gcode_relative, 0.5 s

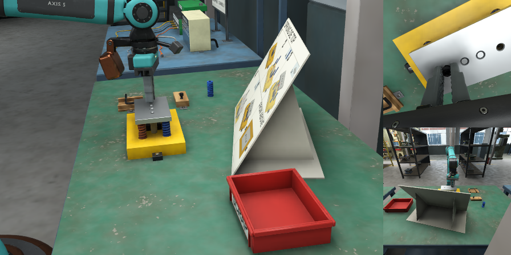R 566 -205 101, 0 0 -100, -58 -82 0, 12. Camera 99 -1221 465, 46 80 -38, 85 -52 -6

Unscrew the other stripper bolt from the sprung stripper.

G91 G1 X0.0 Y-0.6 Z0.1 A0.1 B0.0 C-23.4 S27.0
